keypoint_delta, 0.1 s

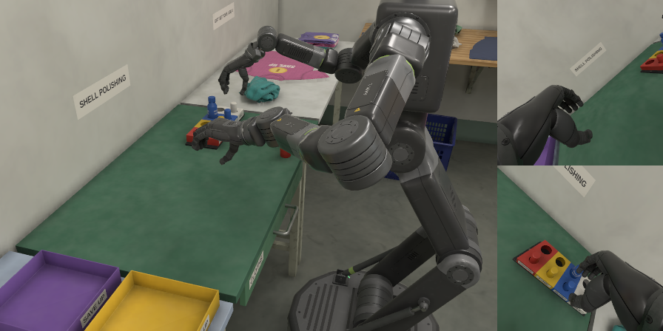R -60 618 1617, -6 100 1, -98 -6 17, 44, tips 15 18 124, 21 76 126, 4 76 125, -12 77 122, -27 79 109. L -96 571 1069, -41 87 26, 74 49 -46, 51, tips 15 -14 124, 21 -80 126, 4 -79 126, -12 -80 121, -28 -82 109. Base. Camera 1553, -1 50 87, 100 1 0

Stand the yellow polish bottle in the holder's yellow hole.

R535504483497499500505500498t499501500i500500500r500500500l500500500 L500500500497498502503502498t500501500i500500500m500500500r500499500l500500500 B500500500
